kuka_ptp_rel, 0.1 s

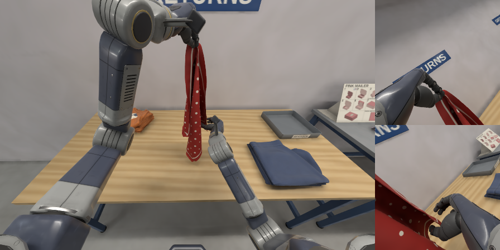R joints 15 26 -40 106 -23 -62 113, 612 -93 1063, 77 53 -35, 57 -82 0, 34, tips 15 22 125, 24 72 126, 6 71 125, -10 40 66, -22 39 60. L joints 0 89 -24 88 26 -81 20, 577 -21 1412, 66 -34 -67, -60 30 -74, 0, tips 13 -41 124, 23 -43 123, 9 -53 126, -10 -43 56, -22 -42 51. Torso joints 595. Base. Head 0 40. Camera 119 0 1465, 76 0 -65, 0 -100 0

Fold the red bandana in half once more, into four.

R: PTP_REL {A1 0.03, A2 -0.06, A3 0.03, A4 0.00, A5 0.00, A6 0.07, A7 -0.04}
R: GRIP(34.6)
